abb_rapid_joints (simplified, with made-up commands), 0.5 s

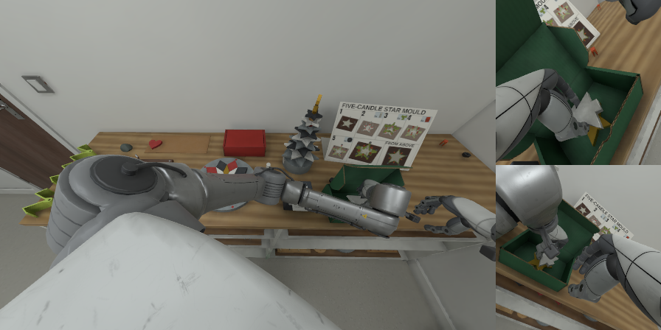R joints 23 68 -33 128 49 -52 28, 577 -282 205, 12 8 -99, 84 53 14, 29, tips 15 28 134, 24 74 136, 6 74 135, -12 74 131. L joints 51 -1 -66 75 7 -87 82, 633 -153 81, 3 1 -100, -100 -8 -3, 22, tips 14 -22 134, 16 -73 135, 7 -48 68, -11 -46 60. Torso joints 843. Base. Head 36 51. Camera 118 41 695, 50 37 -78, 59 -81 0
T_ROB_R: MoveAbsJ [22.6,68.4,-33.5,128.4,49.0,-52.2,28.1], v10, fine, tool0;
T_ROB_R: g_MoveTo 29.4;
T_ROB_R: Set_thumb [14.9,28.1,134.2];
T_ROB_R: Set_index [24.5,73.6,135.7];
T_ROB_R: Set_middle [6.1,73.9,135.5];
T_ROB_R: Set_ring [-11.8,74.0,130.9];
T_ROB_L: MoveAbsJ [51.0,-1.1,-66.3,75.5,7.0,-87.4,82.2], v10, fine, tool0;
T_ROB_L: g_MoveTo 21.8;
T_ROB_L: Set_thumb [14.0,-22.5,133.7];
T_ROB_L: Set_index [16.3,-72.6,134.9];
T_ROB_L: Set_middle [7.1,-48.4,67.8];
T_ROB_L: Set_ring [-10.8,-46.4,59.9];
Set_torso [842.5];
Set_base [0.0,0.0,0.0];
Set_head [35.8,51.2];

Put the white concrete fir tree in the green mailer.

T_ROB_R: MoveAbsJ [22.5,68.4,-33.4,128.4,49.0,-52.1,28.1], v10, fine, tool0;
T_ROB_R: g_MoveTo 29.9;
T_ROB_R: Set_thumb [14.4,28.1,134.2];
T_ROB_R: Set_index [24.5,73.9,135.7];
T_ROB_L: MoveAbsJ [51.4,-0.5,-70.6,69.6,10.6,-80.4,85.4], v100, fine, tool0;
T_ROB_L: g_MoveTo 6.6;
T_ROB_L: Set_thumb [13.0,-50.4,125.7];
T_ROB_L: Set_index [20.2,-46.0,125.6];
T_ROB_L: Set_middle [7.1,-47.7,68.3];
T_ROB_L: Set_ring [-10.8,-46.4,59.8];
Set_head [35.8,51.0];
